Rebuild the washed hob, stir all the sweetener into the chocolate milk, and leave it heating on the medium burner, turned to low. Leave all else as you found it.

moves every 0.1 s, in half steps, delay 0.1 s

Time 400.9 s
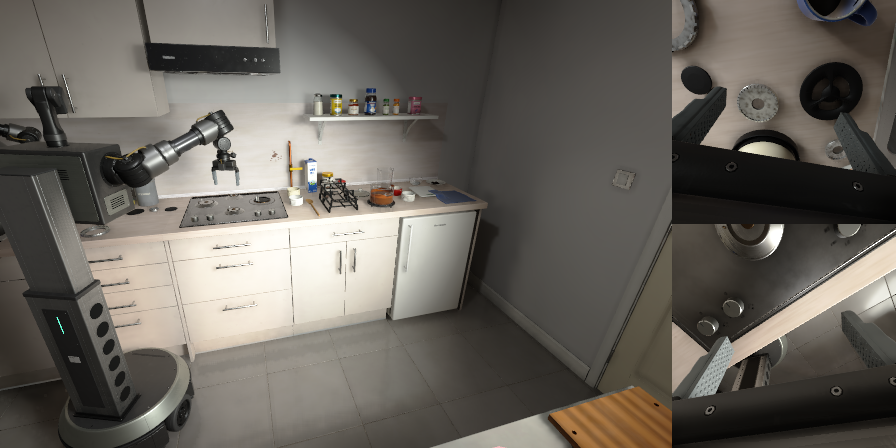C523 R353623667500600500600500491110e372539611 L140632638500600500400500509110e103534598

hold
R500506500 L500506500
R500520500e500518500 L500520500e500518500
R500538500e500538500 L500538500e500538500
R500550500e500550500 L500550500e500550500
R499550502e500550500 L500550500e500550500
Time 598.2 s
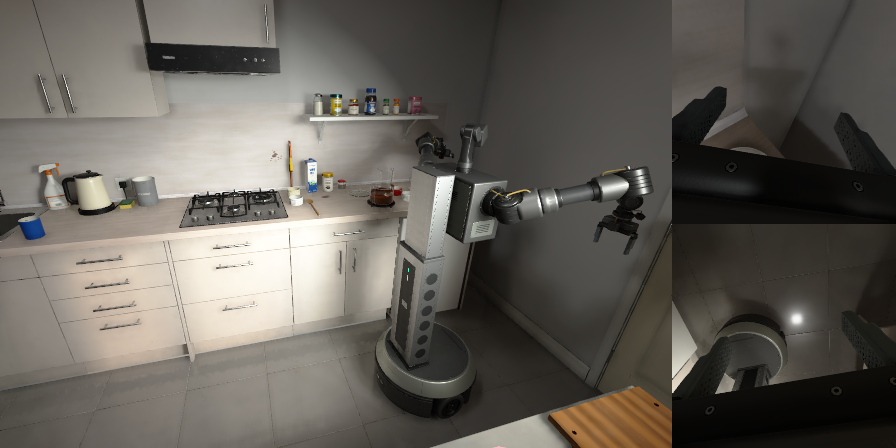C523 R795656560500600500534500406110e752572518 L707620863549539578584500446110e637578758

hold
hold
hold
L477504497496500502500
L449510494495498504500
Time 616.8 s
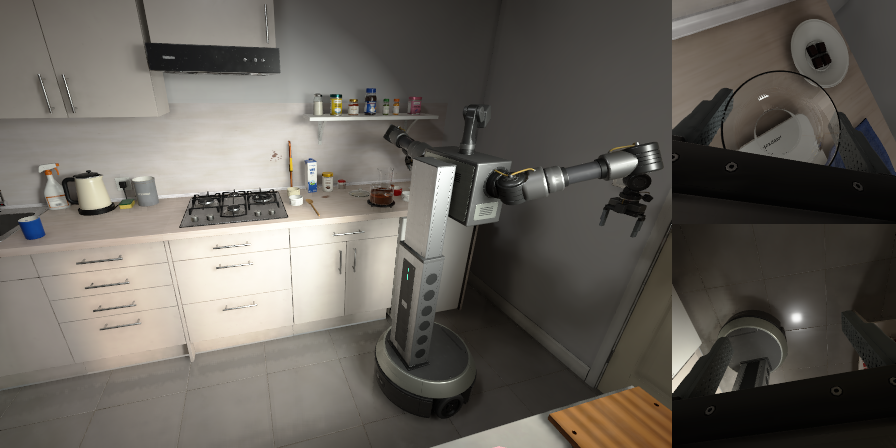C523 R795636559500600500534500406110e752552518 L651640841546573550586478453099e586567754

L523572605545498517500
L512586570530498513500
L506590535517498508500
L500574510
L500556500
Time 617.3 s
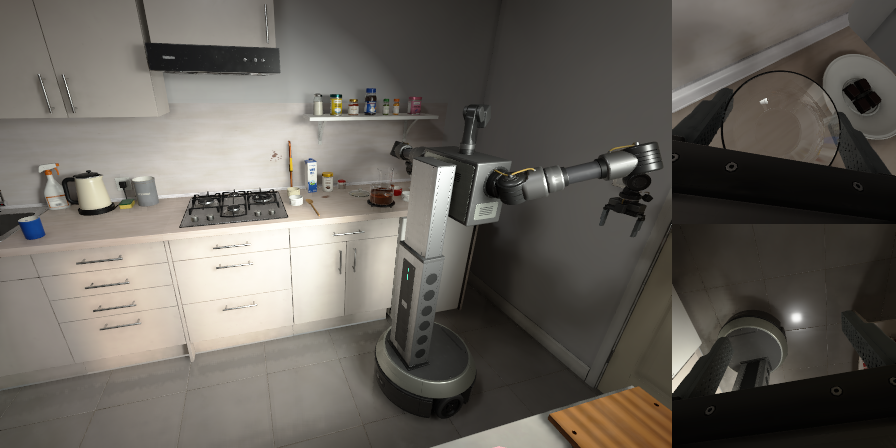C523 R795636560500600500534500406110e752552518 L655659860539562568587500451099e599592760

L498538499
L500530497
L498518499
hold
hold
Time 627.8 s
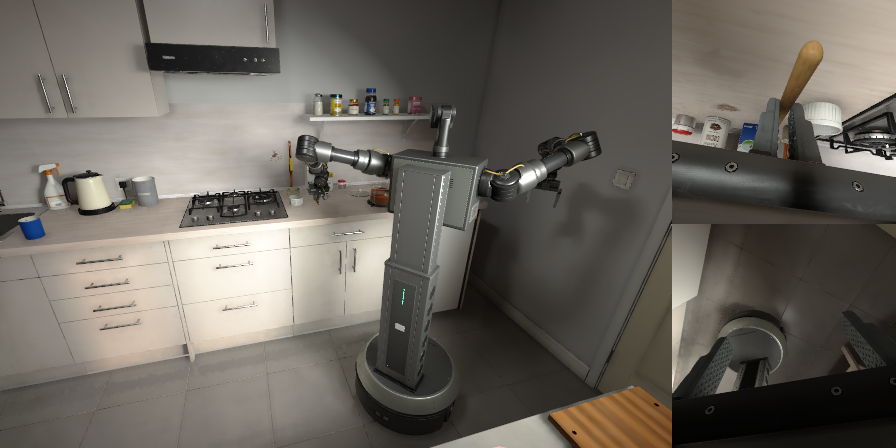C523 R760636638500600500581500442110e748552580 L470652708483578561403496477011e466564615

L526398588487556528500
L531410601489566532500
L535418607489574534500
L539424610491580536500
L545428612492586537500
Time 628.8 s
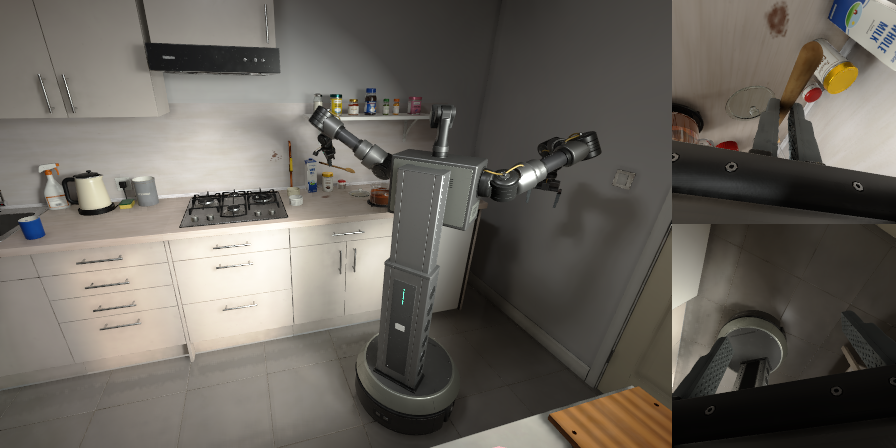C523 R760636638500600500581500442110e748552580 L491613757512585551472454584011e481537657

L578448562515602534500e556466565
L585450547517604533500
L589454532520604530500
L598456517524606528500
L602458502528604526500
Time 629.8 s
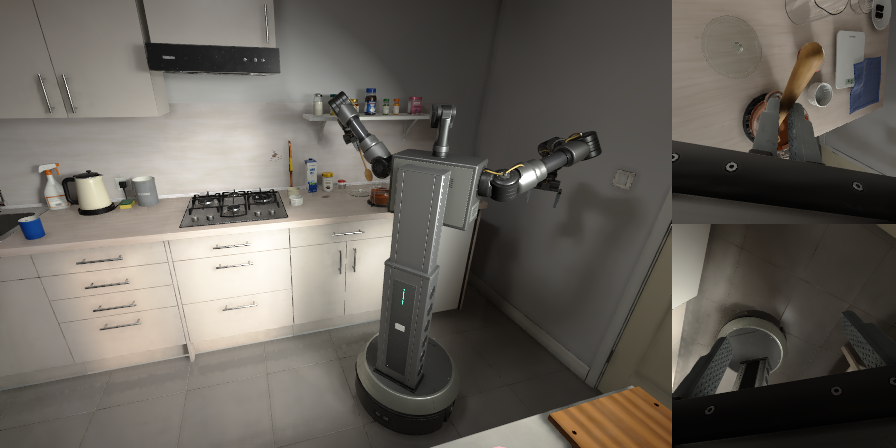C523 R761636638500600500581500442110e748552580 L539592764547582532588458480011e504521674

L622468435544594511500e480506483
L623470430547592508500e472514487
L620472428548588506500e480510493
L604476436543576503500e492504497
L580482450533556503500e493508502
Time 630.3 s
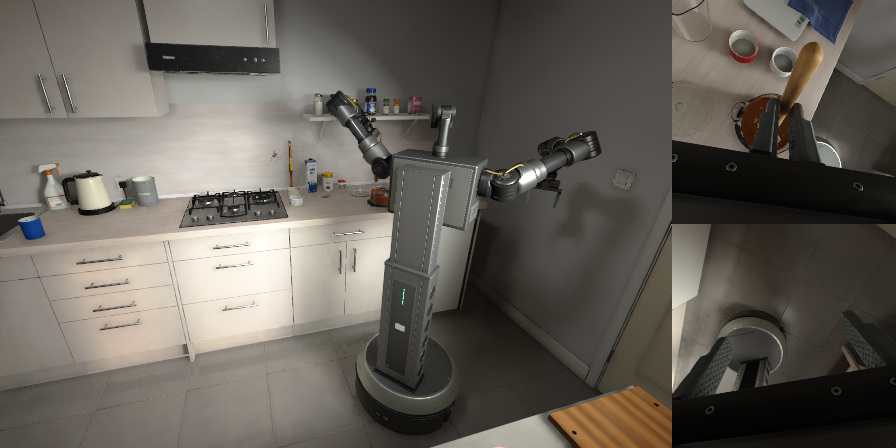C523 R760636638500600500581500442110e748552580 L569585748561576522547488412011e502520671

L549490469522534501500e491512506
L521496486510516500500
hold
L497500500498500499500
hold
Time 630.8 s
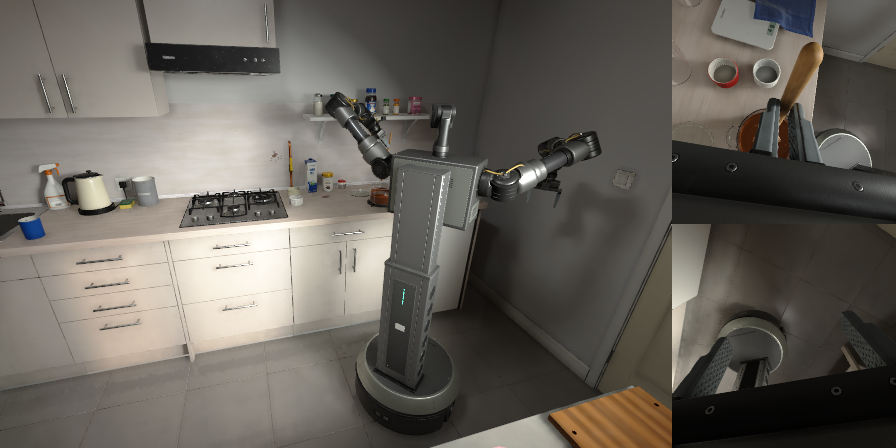C523 R760636638500600500581500442110e748552580 L578583743565574518527500404011e500522671

L502504501
L503522500
L501546498
L501572498
L502586501
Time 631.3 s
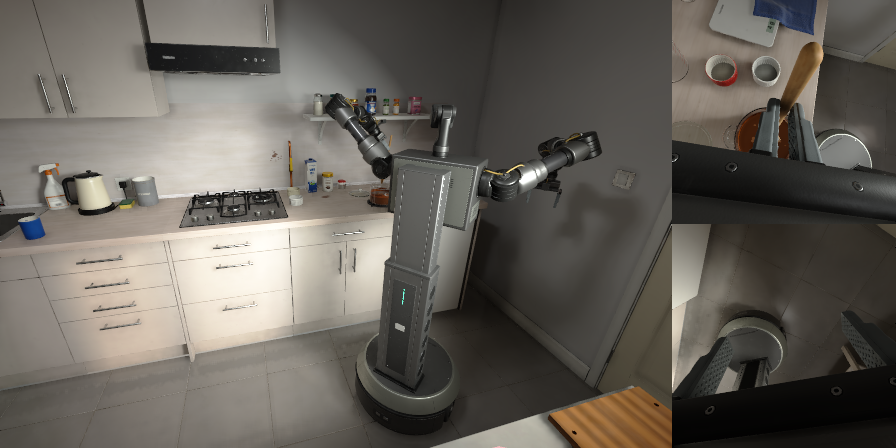C523 R761636638500600500581500442110e748552580 L578587743565574518527499404011e500523673

L502588501500498500500
L503580500
L501568498
L501560496
L498552499
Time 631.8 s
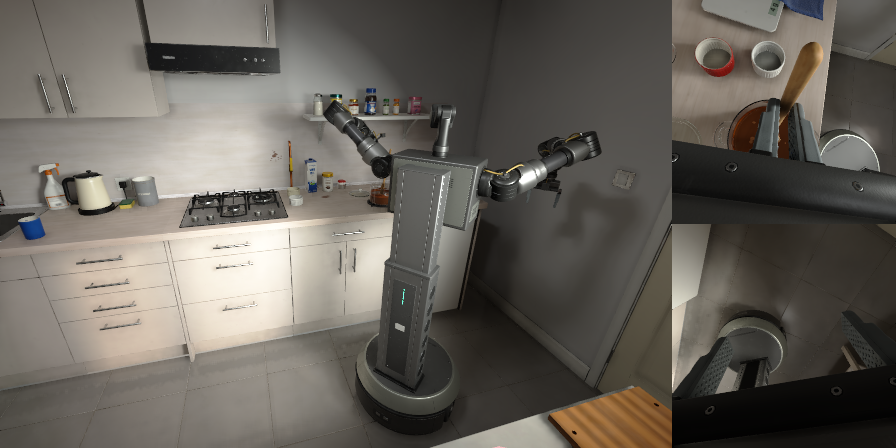C523 R761636638500600500581500442110e748552580 L579608743565574518528499404011e498531681

L499544494e502514517
L499526479e498502499
L508508463e496494489
L542496474e517492510
L565496507
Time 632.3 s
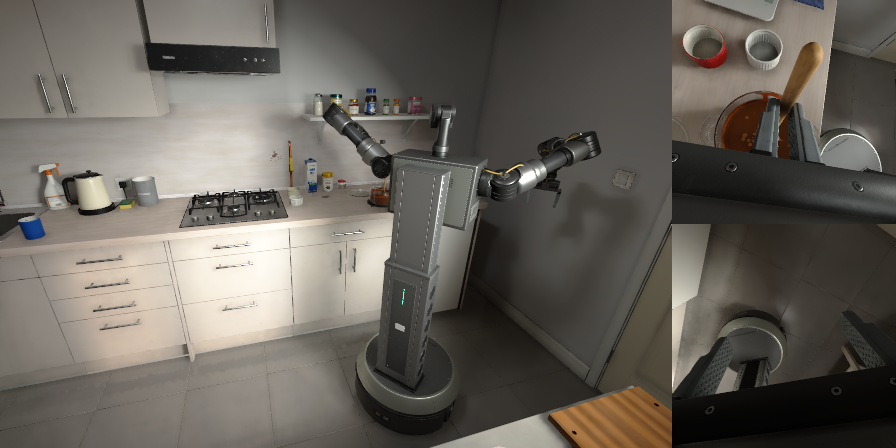C523 R760636639500600500581500442110e748552580 L579616739565574519528500404011e497534683

L544502558
L494502591
L432502574
L396500524
L405496453
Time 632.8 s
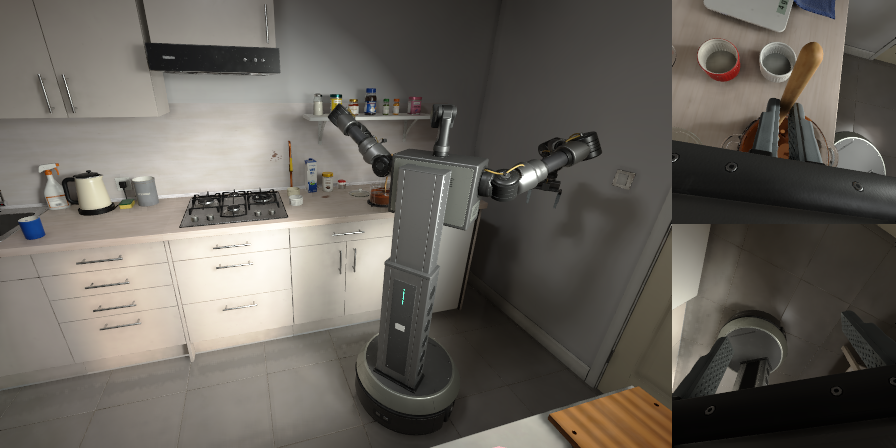C523 R761636639500600500581500442110e748552580 L580616752565574518528499404011e502536690

L445498408e454482425
L516498399
L572500424
L605502481
L594502541
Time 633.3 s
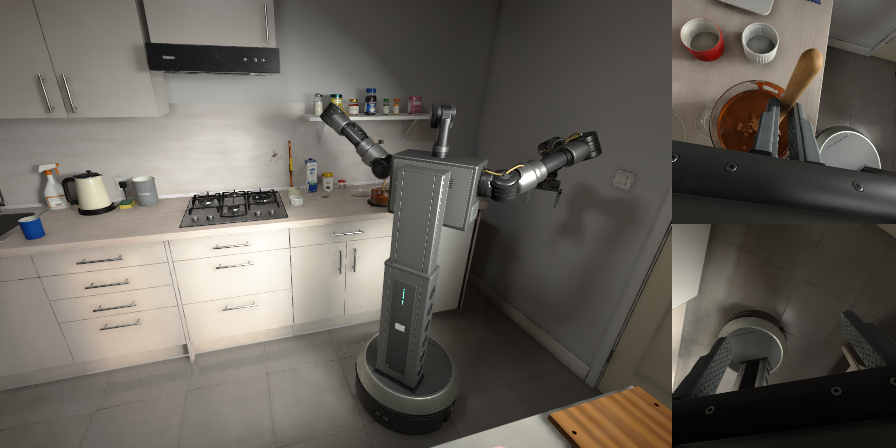C523 R761636638500600500581500442110e748552580 L578615734564574519528500404011e494534678

L545502589e558506569
R498498503 L485500602e530514543
R497498500 L427498573
R498498496 L400498519
L411498455
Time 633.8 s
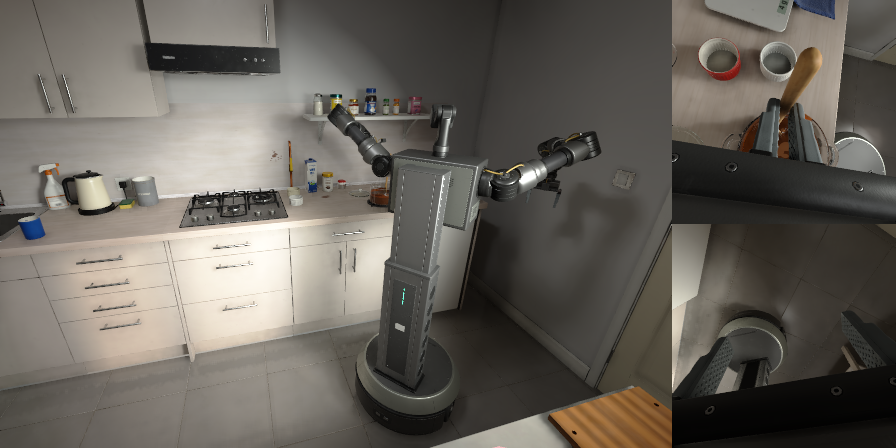C523 R761636639500600500582500442110e748552580 L579616752565574518528499404011e502536690

L448498410
L515498398
R503502500 L569500422e515476494
L602502482
L594502541
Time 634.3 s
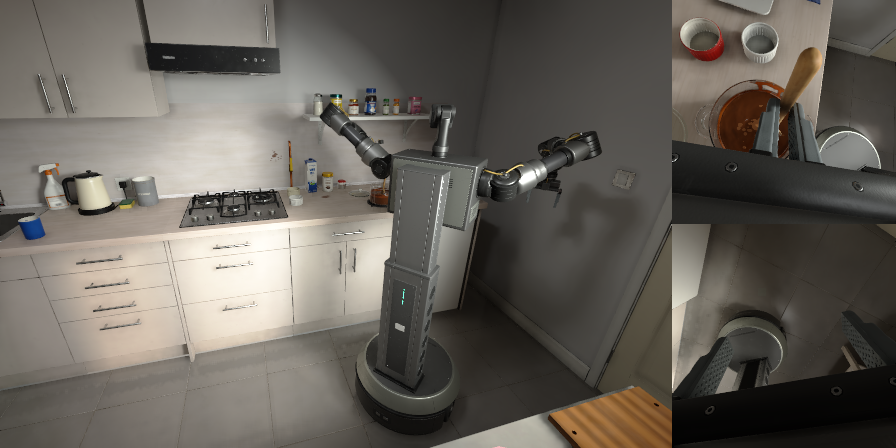C523 R760636638500600500581500442110e748552580 L578615734564574519528500404011e494534679

L548500589
L487500603
L427498573501500498500
L397498523
L408498455e444496435
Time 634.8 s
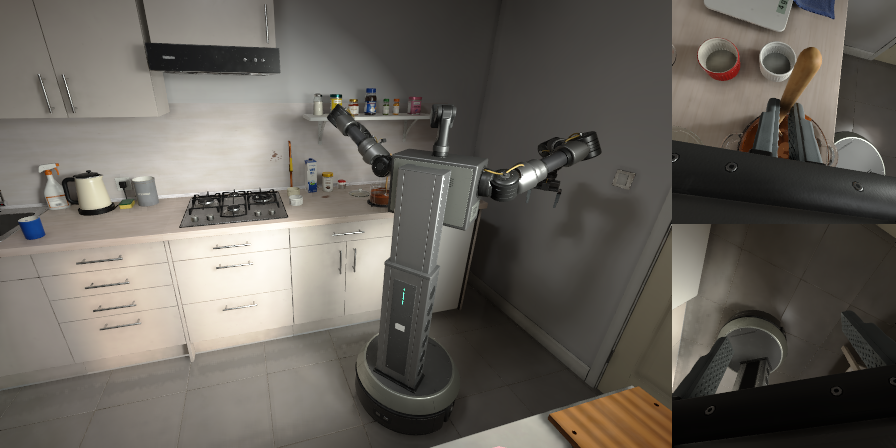C523 R761636639500600500582500442110e748552580 L582616751565574518528499404011e502536690

L449498411
L515498398
L569498422
L600500481
L593502543e567494571
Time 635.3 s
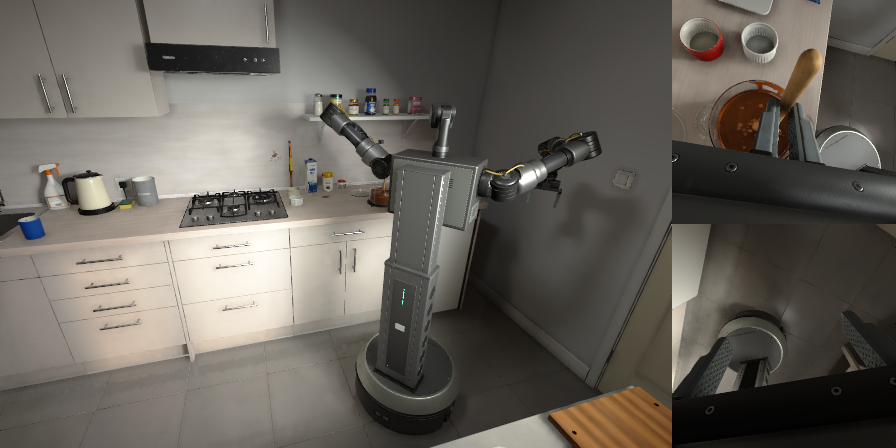C523 R760636638500600500581500442110e748552580 L578615734564574519528500404011e494534678

L547504591
R498500503 L488500602
R497498498 L428498571
L399498521
L409498454
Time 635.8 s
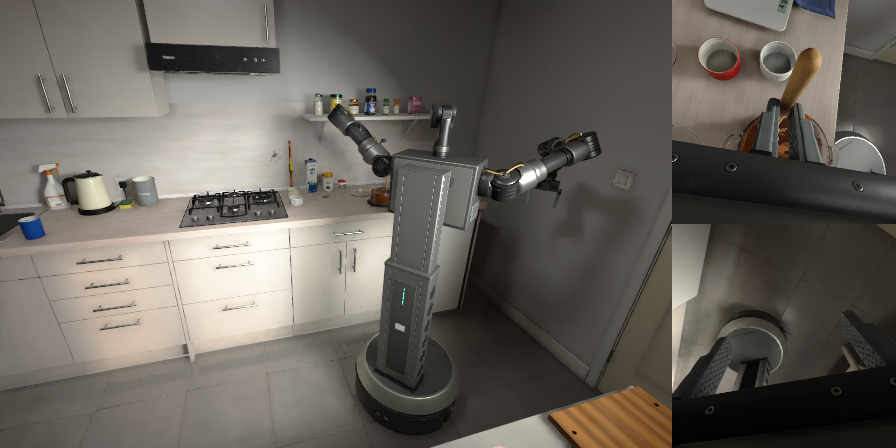C523 R761636639500600500582500442110e748552580 L579616752565574518528499404011e502536690

L449498411
L515498401e480476450
L571498423e516474492
L600500481e550484543
L594502541e565496570
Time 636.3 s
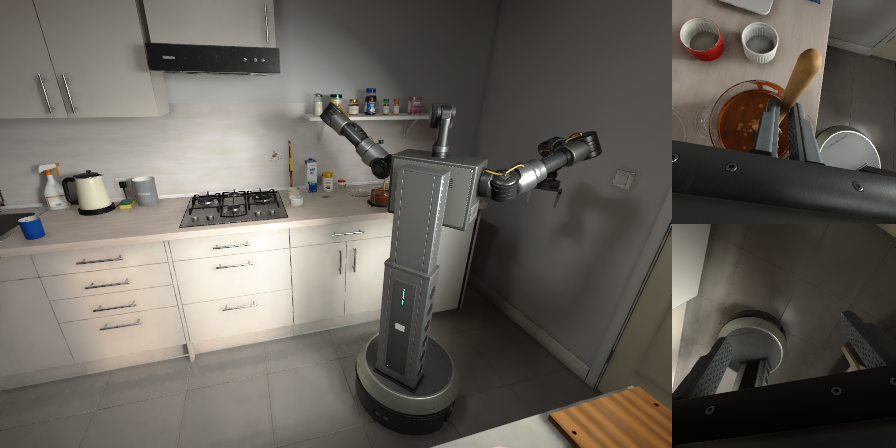C523 R760636638500600500581500442110e748552580 L578615734564574519528500404011e494534679

L547502591
R496498505 L489500604
R497498500 L427498573
L397498520
L408498453
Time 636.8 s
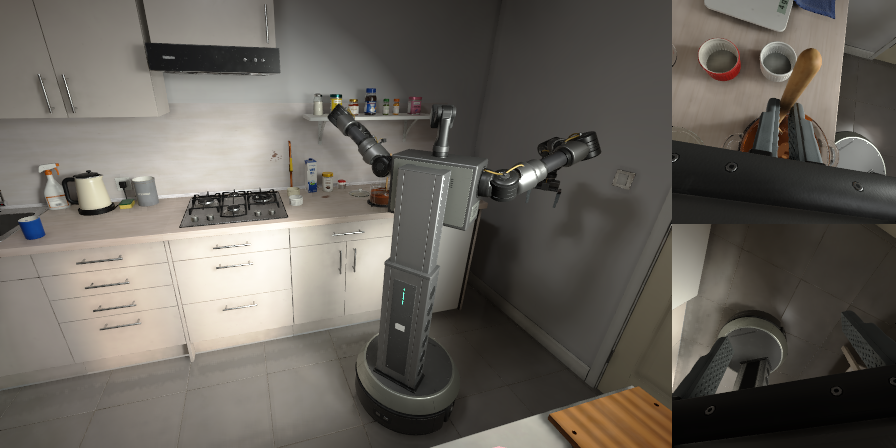C523 R761636639500600500582500442110e748552580 L579616752565574518528499404011e502536690

L450498410
L515498401e480474450
L570498425
L600500481
L595502540
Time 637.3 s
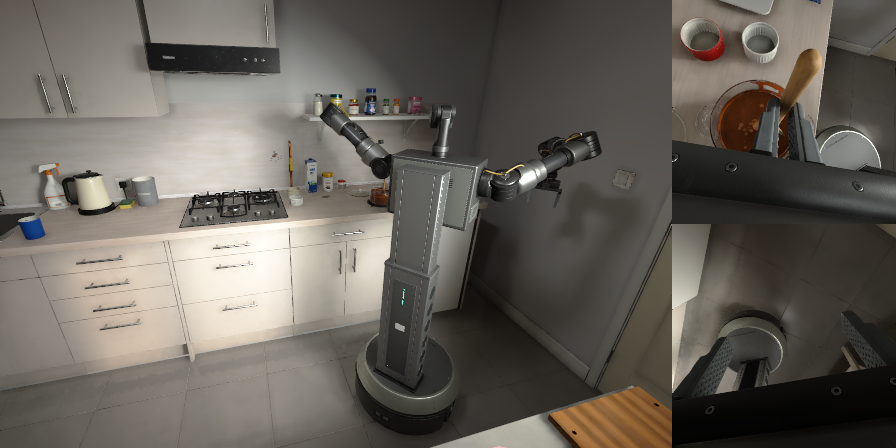C523 R760636638500600500581500442110e748552580 L578615734564574519528500404011e494534679

L547502591
L489502604
L427498573e486518502
R495496496 L397498520
L408498455
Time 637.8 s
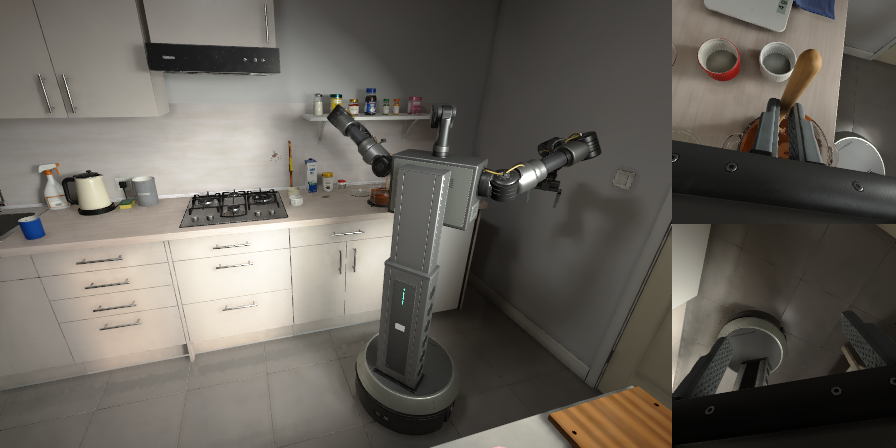C523 R761636639500600500582500442110e748552580 L579616752565574518528499404011e502537690

L448498410
L515498401
L569498422
L600500481e547484543
L593502540e568490569
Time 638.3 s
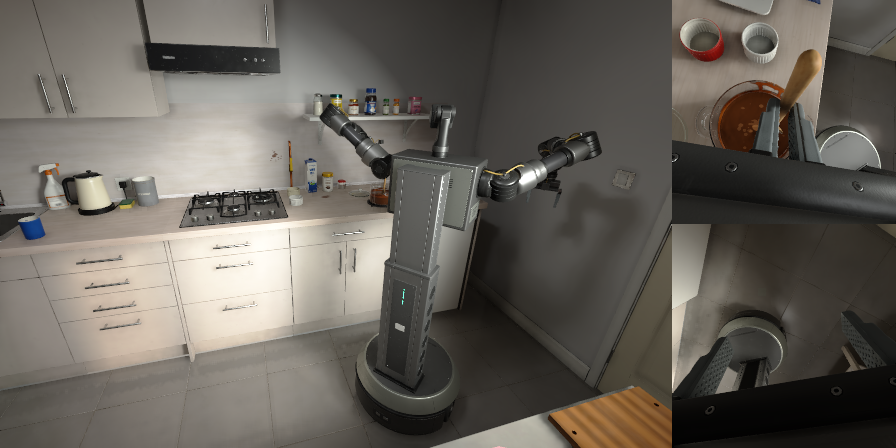C523 R760636638500600500581500442110e748552580 L578615734564574519528500404011e493535679

L547502591
R498500503 L488502602
R497498498 L427498573
R495496496 L396498521
L405498456
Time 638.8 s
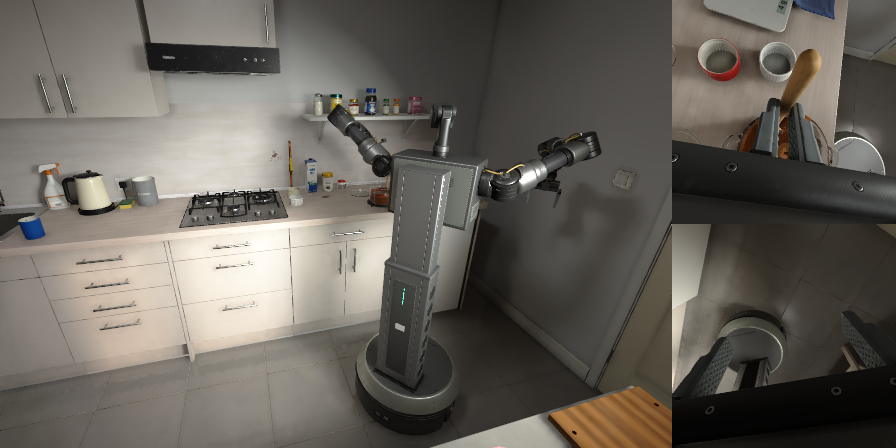C523 R761636639500600500582500442110e748552580 L582616752565574518527499404011e502536690

R500498497 L440498417
L475498431
hold
L501502496
hold
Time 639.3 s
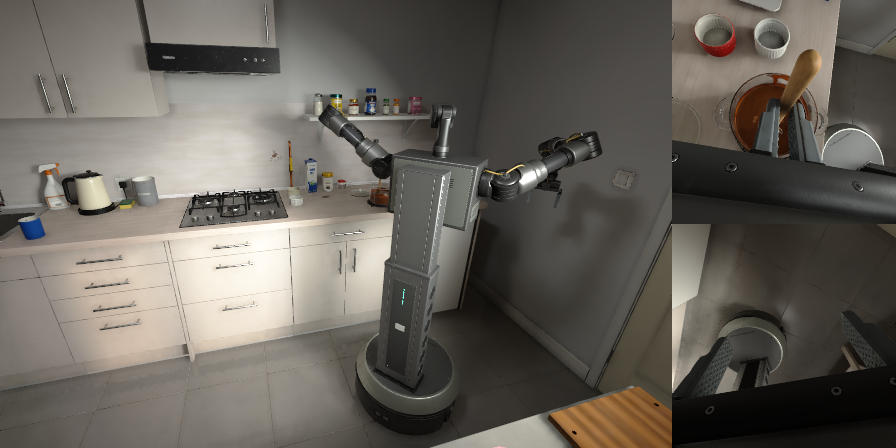C523 R761636638500600500581500442110e748552580 L569615740564574518528500404011e491536678

hold
hold
L498498496
L498498496
L498498499
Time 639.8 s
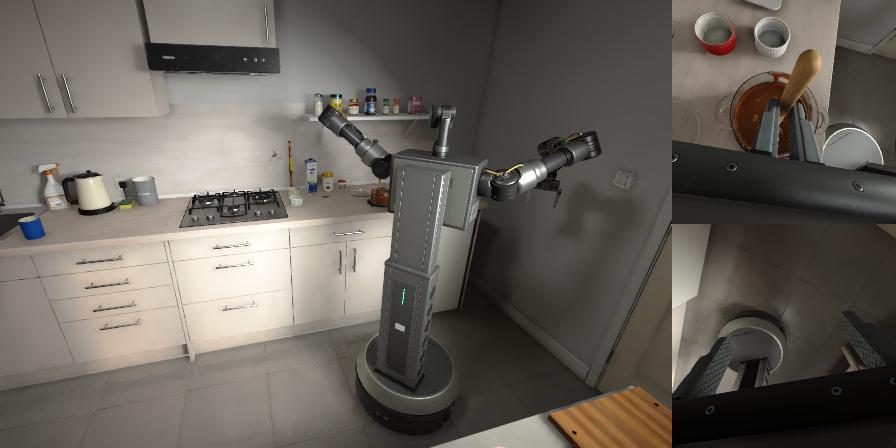C523 R760636638500600500581500442110e748552580 L568616740564574518528500404011e491536678

L498498499
hold
hold
hold
hold
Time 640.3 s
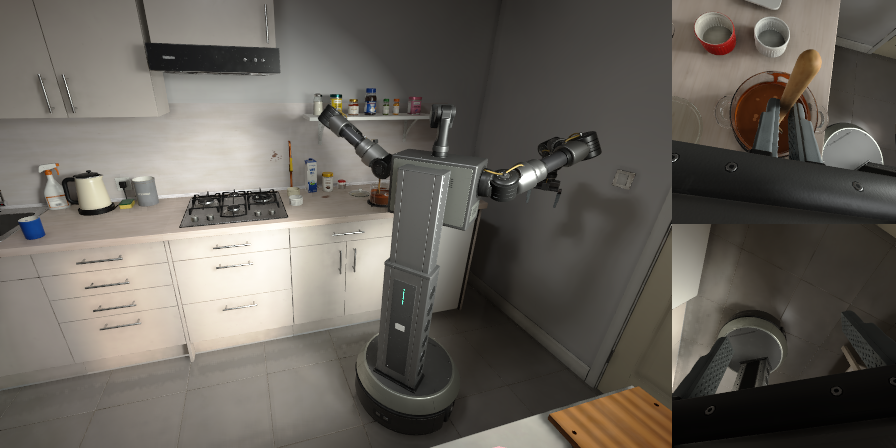C523 R760636638500600500581500442110e748552580 L568615740564574518528500404011e491536677

L539502472e512488504
L576502450
L602502475
L596498533
L554500584500502500500
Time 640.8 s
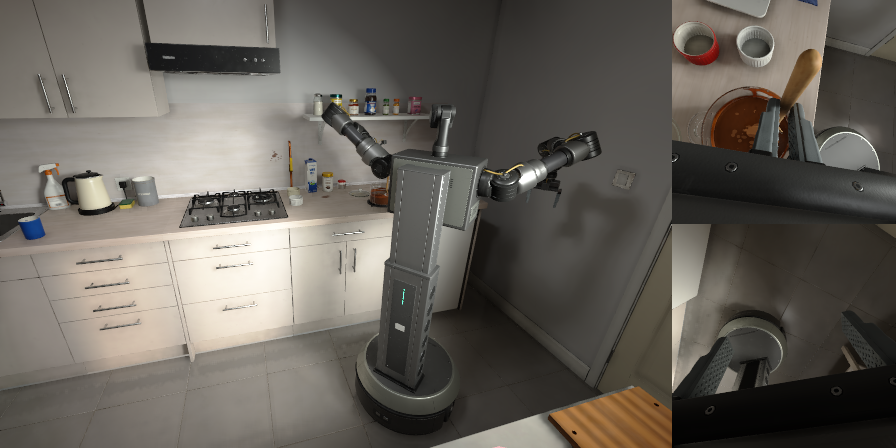C523 R760636638500600500581500442110e748552580 L582615735564574518528500404011e495534681

L497502606e535512547
L434500580
L395498529
L403498459
L441498412
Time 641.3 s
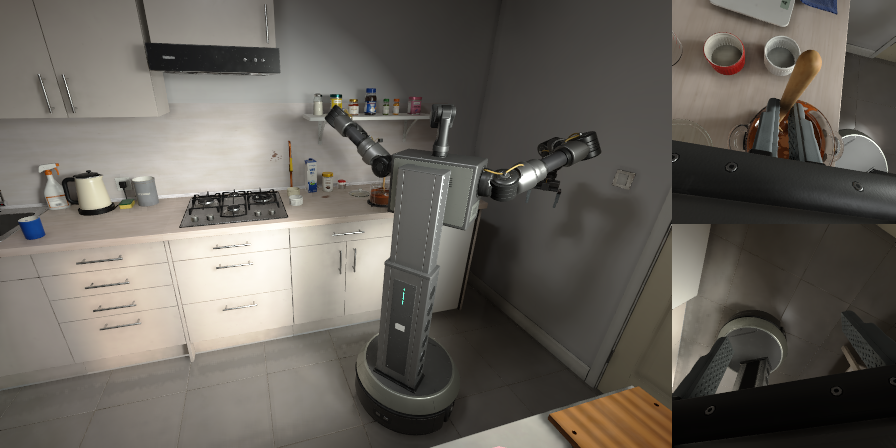C523 R761636639500600500582500442110e748552580 L577616752565574518527500404011e499537688

L507500398
L564500418e508476486
L597502475499500502500e547482538
L596502535e566492568
L552502584
